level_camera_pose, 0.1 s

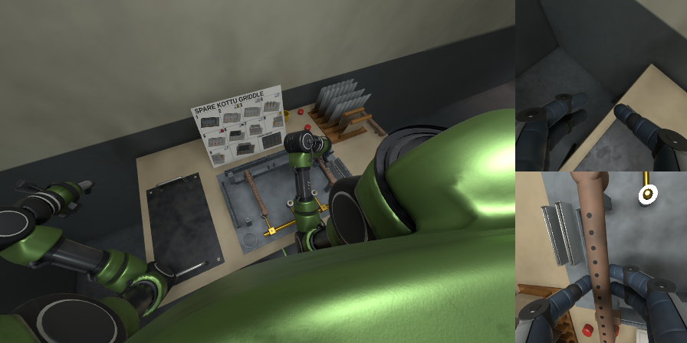R 271 632 402, 33 94 12, -88 35 -32, 15, tips 0 -17 144, 12 15 147, -12 15 146. L -557 514 186, -46 83 31, 48 -6 88, 30, tips 0 24 145, 12 -23 147, -12 -23 147. Base. Camera 770, 0 88 48, 100 0 0
R568658351533594512412535468015t500500500i500500500m500500500 L361629297454583531548494588030t500500500i500500500m500500500 B500500500

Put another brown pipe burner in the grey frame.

R556666348532594513413534464000t500523489i500479490m500479491 Lt500501500m500499500
